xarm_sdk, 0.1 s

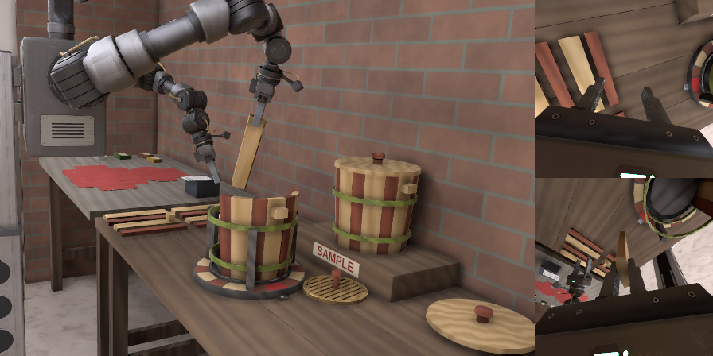R 552 -125 1179, -13 24 -96, -51 -85 -14, 16. L 556 178 949, 30 -30 -90, -40 -90 17, 62. Base. Camera -69 -1456 1311, 44 88 -20, 90 -44 6
right.set_servo_cartesian([551.7, -125.0, 1179.0, -171.5, 13.4, -29.3])
right.set_gripper_position(120)
left.set_servo_cartesian([555.8, 177.8, 948.9, 169.4, -23.2, -19.6])
left.set_gripper_position(483)
base.move(0.0, 0.0, 0.0)

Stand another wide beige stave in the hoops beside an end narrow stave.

right.set_servo_cartesian([563.3, -162.3, 1184.0, -179.2, 9.4, -47.9])
right.set_gripper_position(0)
left.set_servo_cartesian([578.2, 220.9, 907.1, 175.7, -17.6, -4.7])
